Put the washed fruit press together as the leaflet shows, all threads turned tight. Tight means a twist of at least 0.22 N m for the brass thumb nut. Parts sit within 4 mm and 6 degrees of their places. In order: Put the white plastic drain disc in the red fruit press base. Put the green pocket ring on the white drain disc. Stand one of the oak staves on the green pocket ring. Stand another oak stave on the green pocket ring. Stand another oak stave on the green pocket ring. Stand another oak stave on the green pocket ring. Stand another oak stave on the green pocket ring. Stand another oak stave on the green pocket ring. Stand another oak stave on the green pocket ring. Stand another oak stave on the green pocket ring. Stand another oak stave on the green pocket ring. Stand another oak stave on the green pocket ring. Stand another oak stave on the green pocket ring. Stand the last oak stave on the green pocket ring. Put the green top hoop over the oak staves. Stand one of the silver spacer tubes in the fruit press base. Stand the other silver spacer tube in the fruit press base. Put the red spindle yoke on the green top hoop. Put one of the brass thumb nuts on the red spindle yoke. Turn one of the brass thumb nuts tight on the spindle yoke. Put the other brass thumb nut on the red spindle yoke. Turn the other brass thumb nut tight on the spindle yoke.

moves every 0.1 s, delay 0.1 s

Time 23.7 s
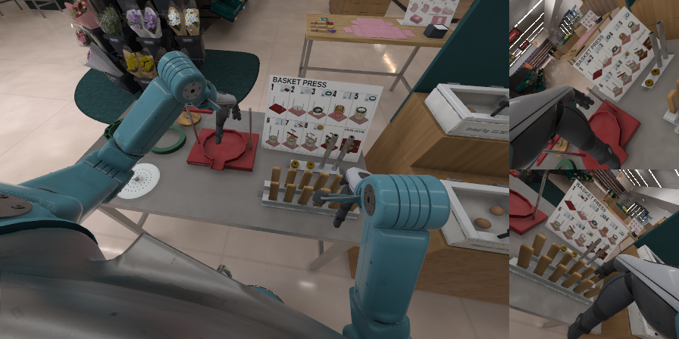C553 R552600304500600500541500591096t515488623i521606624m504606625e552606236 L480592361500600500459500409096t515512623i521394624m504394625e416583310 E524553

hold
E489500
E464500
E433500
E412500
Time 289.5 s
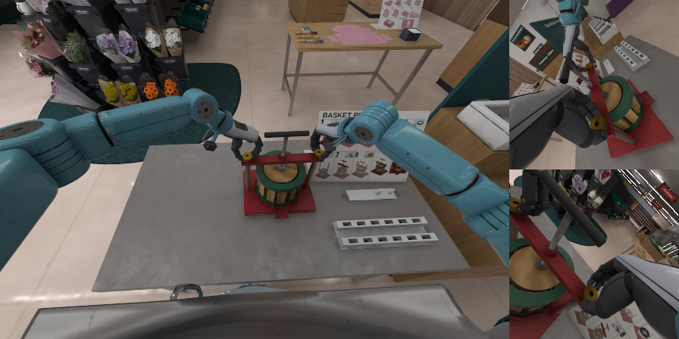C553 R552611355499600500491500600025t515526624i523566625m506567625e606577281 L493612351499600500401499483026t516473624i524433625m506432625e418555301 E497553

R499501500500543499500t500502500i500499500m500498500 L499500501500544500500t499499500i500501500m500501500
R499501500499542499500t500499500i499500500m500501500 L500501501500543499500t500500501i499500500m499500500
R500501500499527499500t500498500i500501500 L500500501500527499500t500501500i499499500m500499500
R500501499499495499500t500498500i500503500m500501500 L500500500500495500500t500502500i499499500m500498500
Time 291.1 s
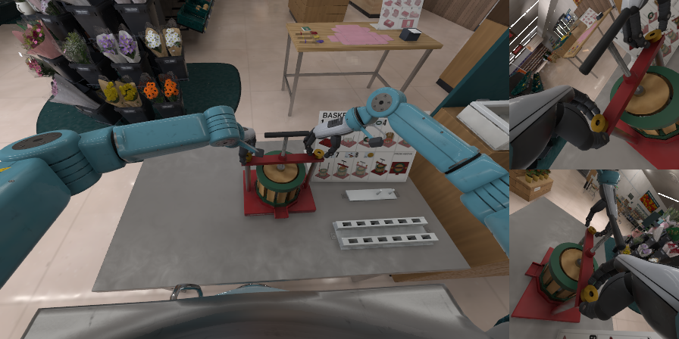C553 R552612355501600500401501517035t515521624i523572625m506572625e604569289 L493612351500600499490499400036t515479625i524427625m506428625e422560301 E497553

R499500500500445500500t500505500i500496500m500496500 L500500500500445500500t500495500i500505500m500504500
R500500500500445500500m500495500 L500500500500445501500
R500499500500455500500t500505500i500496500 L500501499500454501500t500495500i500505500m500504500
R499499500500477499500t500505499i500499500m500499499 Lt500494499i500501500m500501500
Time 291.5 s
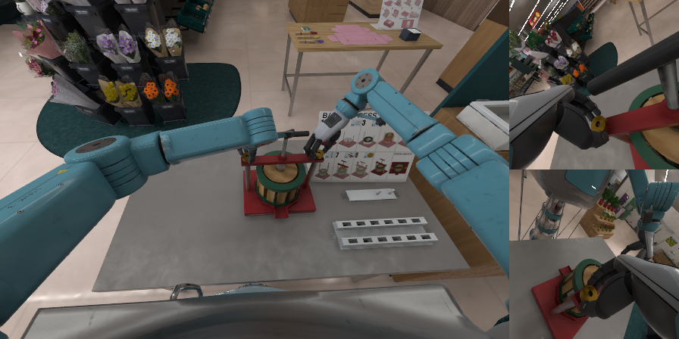C553 R552612355499600500416499446030t516523625i523568625m506568625e585562303 L493612351501600500561500420029t515476625i524432626m506432625e441564301 E497553

R499500500500502499500t500515496i500496499m500496498 L500500499500503501500t501487496i499504498m500503498e498496502
R499501500500528499500t500518495i499494498m500495497 L499501499500529501500t501483495i499506498m500506497e472494503
R499501499500546499500t501520494i499494498m500494498 L499500500500546500500t501486496
R499500499500554499500i499494498 L498500500499553500500t500481494i499509498m500509497
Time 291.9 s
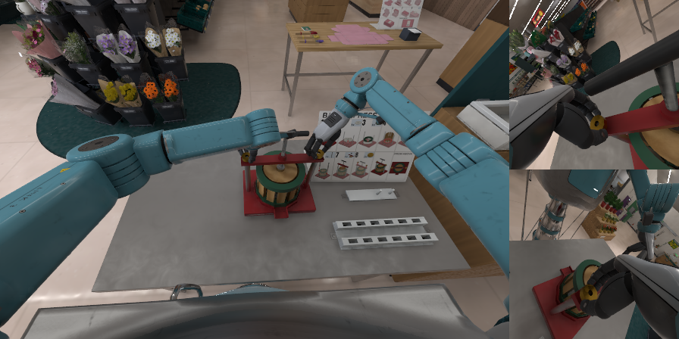C553 R552612355501600500404501473026t515526624i523567625m507566624e593566298 L494612351500600500534500406025t516473624i523433625m506432624e433562302 E497553

R498500499500554500500t503521494i499491498m499492498e542512463 L498500501499554500500t501478493i499511497m500511497e452489496
R498500500500554500500t503521494 L498500501500555500500t500478493
R498500500500553500500i499492498 L498500500500553500500t500479494i499509498m500509497
R499500500501549501500t503520495m500493498 L498500500500550500500t499481494i499508498m500508497e477485497
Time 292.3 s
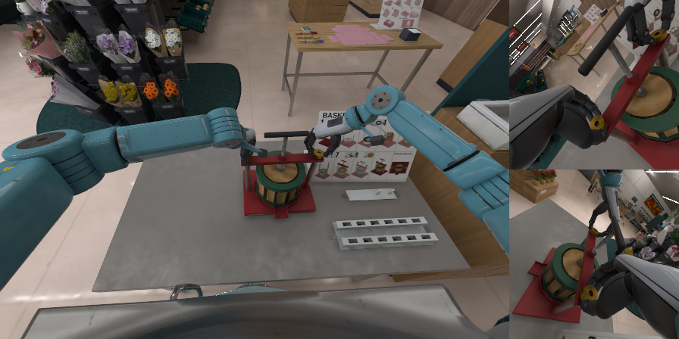C553 R553612355502600499413502549025t515526624i523566625m506566624e608569284 L494612351499600500458499409024t517473624i524434625m506433624e416558300 E497553

R499500499501546501500t504518495i499494498m500494498 L499500500499547500500t499483495i499507498m500508497
R498500499500543500500t504516496i499495499m500495498 L499500501500543499500t498487496i499506498m500506498
R498501500500541500500t504514497i499496499m500495499 L499500501500541499500t498488497i499505499m500505499
R498501500501541500500t504512497m500495499 L498500501500541499500t498490497i499504499
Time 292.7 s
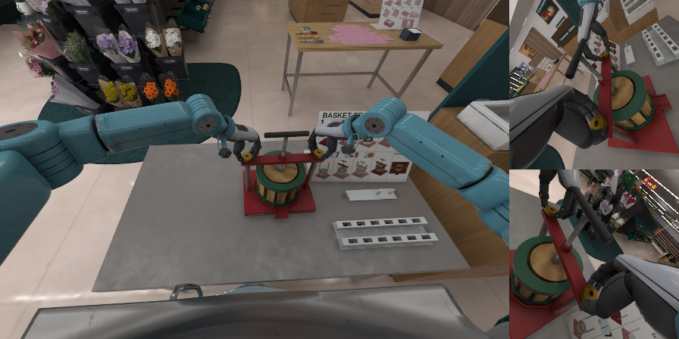C553 R552612355500600499458501591025t515526624i523566625m506567624e611572280 L493612351499600500412499452025t516473624i524433625m506432625e414554300 E497553

R499501500501543500500i500496499 L499500502500542500500m500506498
R499501500500544500500t503509498i500497499m500496499 L499500502500544500500t498491498m500505498
R499501500500544499500t501504500i500499500m500498500 L499500501500544500500t499496499i500502499m500502499
R499501500500543499500t499500500i499500500m500500499 L500500501500543500500t500501500i500499500m500499500
